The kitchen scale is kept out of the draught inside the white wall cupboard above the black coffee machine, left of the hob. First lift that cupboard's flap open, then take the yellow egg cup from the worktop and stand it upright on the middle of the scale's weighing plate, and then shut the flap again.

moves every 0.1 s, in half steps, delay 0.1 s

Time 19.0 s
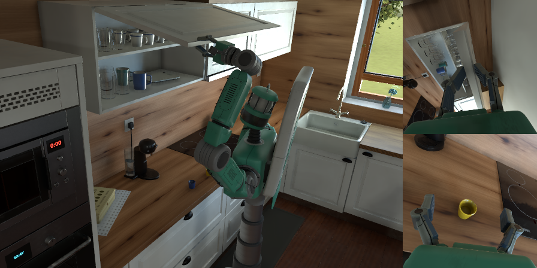C524 R534784771424543549550490586116e602703799 L504549574424485563513401492020e520635523

R510506502491506511500 L507458496497498494500
R507502502 L504474499
hold
R504498499499500501500
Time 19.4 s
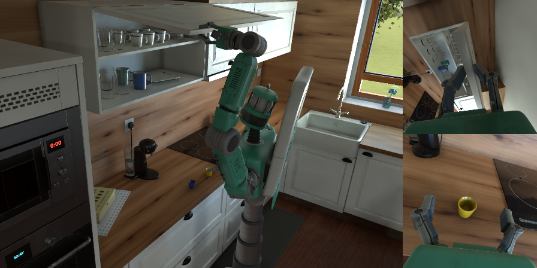C524 R535786771423539551555500584116e603706799 L505540574423492563507400496020e528626532

hold
R503498500500500500500
R500498500500500500479
R491512506
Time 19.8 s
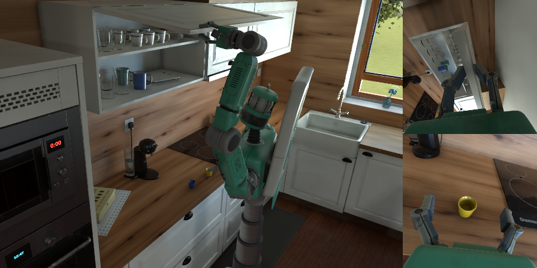C524 R535786771423539550555500584116e603707799 L505540574423492563507400496020e528626532

R481532515
R474546519501500499500 L503496500
R473546521
R479538515
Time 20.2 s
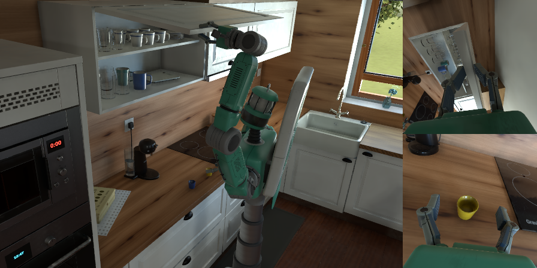C524 R532792774423539551555500584096e597709799 L505540574423492563507400495020e528626532

R486528511
R493514507
hold
hold
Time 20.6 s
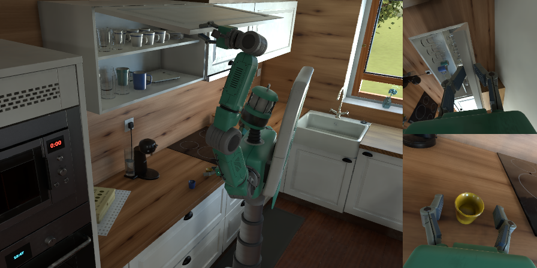C524 R528799777423539551555500584095e591712798 L505540574423492563507400495020e528626532

hold
R501498499500500500460
R500498500500500500460
R500498500500500500460
hold
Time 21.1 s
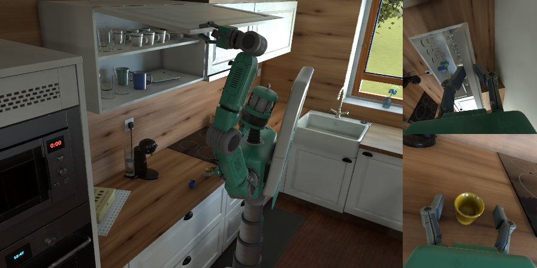C524 R528799777423539551555499584088e591712798 L505540574423492563507400495020e528626532

R503496500500500500460
R503496500500500500473
hold
hold
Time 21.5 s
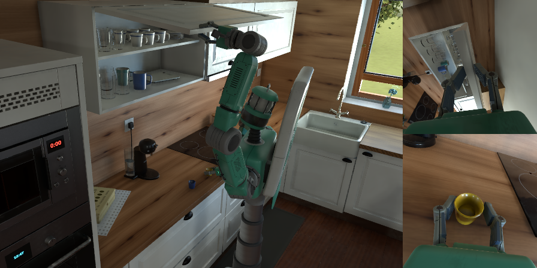C524 R528799777423540551555499584046e591711798 L505540574422492563507400495020e528626532

hold
hold
hold
R501484499
R501466499
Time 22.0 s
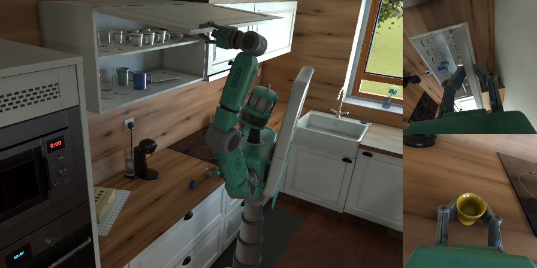C524 R528799777423540551555499584039e591711798 L505540574422492563507400495020e528626532

R499440501
R496418504
R489400505
R480388508501498501500
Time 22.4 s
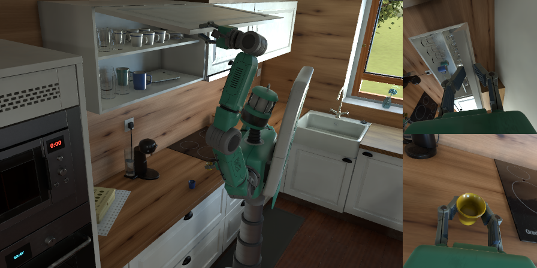C524 R527783777423540551555499584039e604703800 L505540574422492563507400495020e528626532

R470384509501496501500e589464497
R462386512500494503500e579474493
R454390516499494501500
R449392519
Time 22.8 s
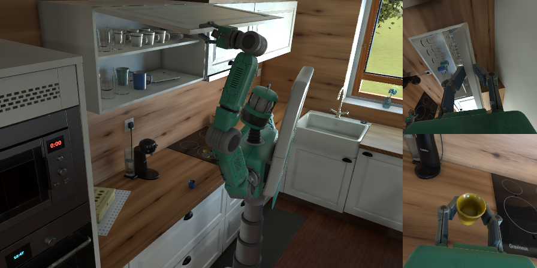C524 R519760780422540548552500585039e620697798 L505540574422491563507400495020e528626532

R447390517501496501500
R449392516501496501500
R453390515501496501500
R459386512501496501500
